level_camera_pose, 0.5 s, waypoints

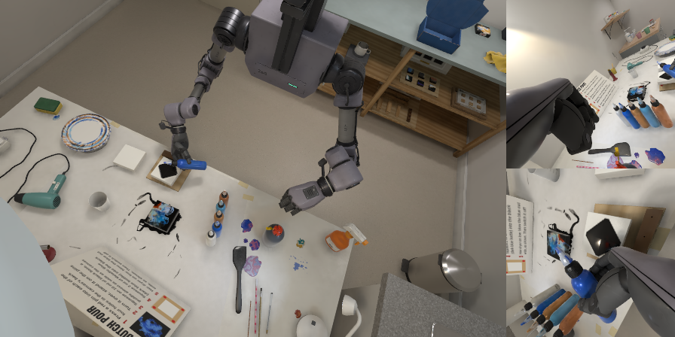R -135 1042 540, 56 12 -82, -39 91 -14, 33, tips 16 21 125, 22 68 126, 5 70 125, -13 69 122, -32 64 109. L 219 830 306, -35 93 -14, 87 37 33, 0, tips 21 -44 80, 20 -47 125, 5 -44 74, -11 -40 66, -27 -38 60. Base. Camera 1914, 13 88 46, 99 -14 0
R466760385556512418461591486033t500500500i500500500m500500500r500500500l500500500 L555707327465593486587537533000t500500500i500500500m500500500r500500500l500500500 B500500500

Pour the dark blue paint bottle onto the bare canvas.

R465760391553512416470595494019t500508498i500496499m500496499r501498500
